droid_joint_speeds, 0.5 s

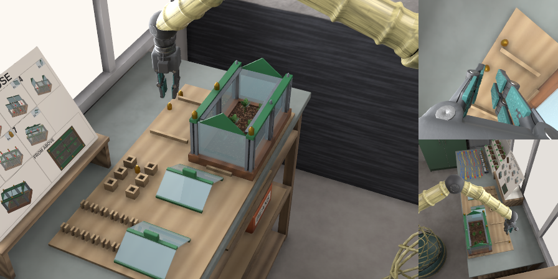R joints 117 16 -30 73 26 -49 55, 795 -640 89, -2 0 -100, -98 19 2, 25. Torso joints 635. Camera 701 896 1188, -2 -76 -65, -100 3 -1

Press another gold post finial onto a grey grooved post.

[-0.06, 0.02, 0.03, -0.05, 0.01, 0.02, 0.01, 0.78, 0.000]
